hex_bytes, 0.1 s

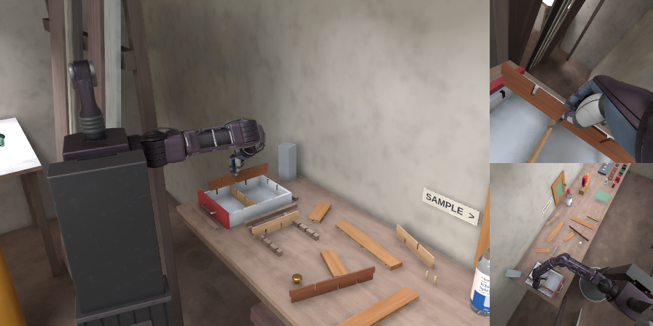R -78 807 1693, -15 98 -9, -56 -1 83, 0, tips 13 33 104, 19 45 106, 5 45 105, -8 32 50, -18 34 44. Base. Camera 1796, -2 41 91, 100 5 0

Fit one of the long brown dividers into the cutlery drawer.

7FD7EC821800800800FFF800800800800800800800800800800800800800800800800800800
